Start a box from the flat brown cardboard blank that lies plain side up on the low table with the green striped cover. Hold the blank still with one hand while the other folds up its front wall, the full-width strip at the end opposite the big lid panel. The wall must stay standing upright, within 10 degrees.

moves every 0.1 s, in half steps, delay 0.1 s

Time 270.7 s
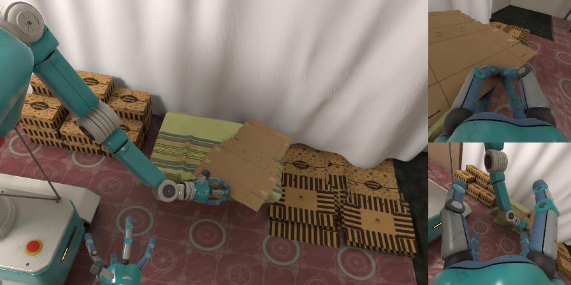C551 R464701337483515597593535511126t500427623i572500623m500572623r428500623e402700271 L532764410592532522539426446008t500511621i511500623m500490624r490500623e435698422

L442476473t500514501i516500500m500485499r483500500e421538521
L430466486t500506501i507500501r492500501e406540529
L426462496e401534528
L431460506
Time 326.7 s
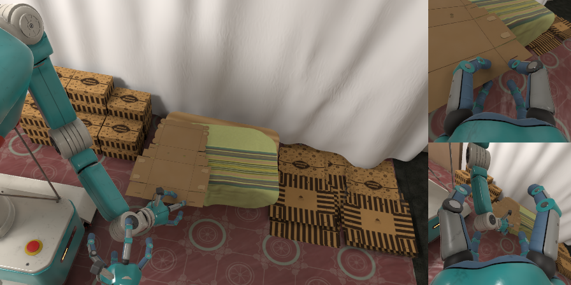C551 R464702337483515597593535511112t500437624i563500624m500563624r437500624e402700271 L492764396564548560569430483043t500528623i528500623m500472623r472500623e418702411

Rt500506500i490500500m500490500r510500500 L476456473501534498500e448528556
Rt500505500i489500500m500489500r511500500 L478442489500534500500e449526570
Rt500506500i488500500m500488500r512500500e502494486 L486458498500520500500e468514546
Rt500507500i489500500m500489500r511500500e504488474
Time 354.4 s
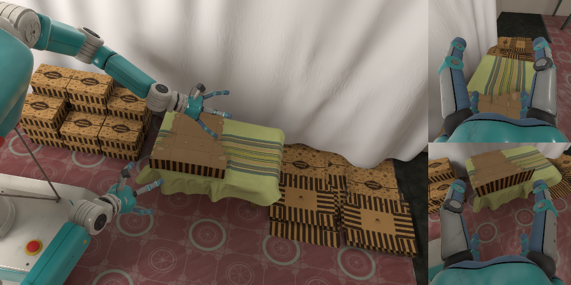C551 R466729389544554572541560431126t500427623i573500624m500572623r427500623e410700286 L525721459594534506528434431126t500573623i573500623m500427623r427500623e414684491

done
